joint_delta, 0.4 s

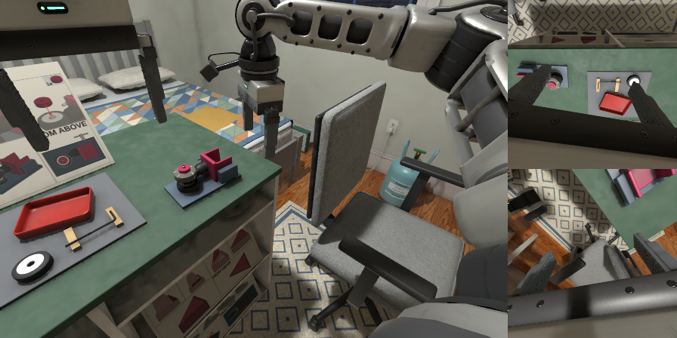R joints 116 54 -104 96 -74 96 143, 452 -281 990, 0 0 -100, 97 -23 0, 110. L joints 113 3 -74 73 -72 111 -103, 401 -36 1106, 0 0 -100, 0 100 0, 110. Torso joints 330. Base. Camera 112 -48 1217, 67 -44 -60, -55 -84 0

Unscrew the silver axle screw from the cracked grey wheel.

R501502500503500501501500 L501500501502501500503500 B593500500
